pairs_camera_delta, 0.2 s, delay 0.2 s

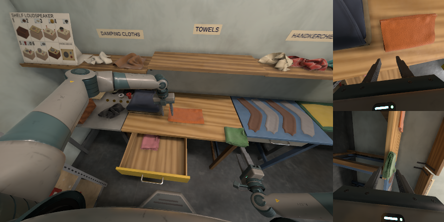R 458 258 686, 18 -54 82, 5 -83 -56, 53. L 8 19 786, 16 67 72, 98 -3 -19, 56. Base. Camera 1487, 0 -67 -74

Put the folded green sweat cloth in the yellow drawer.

R: position x=+15 y=-24 z=+40 rotation rx=+0.1 ry=-0.5 rz=-0.5 | L: position x=+0 y=+0 z=+0 | base forward=+0 left=+0 turn_left=+0.0
